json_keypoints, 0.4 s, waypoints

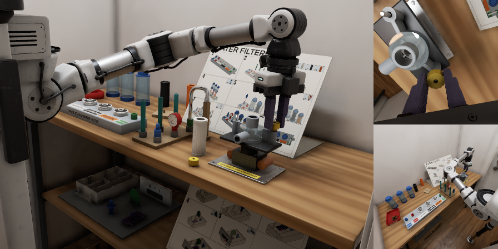R 610 -415 127, 0 0 -100, 93 -38 0, 25. Base. Camera -128 -759 365, 73 61 -31, 65 -76 5
{"arm": {"points": [609.9, -414.9, 246.9, 589.3, -406.3, 126.9, 630.7, -423.2, 126.9]}, "base": [0.0, 0.0, 0.000]}

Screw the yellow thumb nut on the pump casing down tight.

{"arm": {"points": [609.8, -415.8, 246.9, 605.9, -399.4, 126.9, 614.0, -432.2, 126.9]}, "base": [0.0, -0.1, 0.000]}
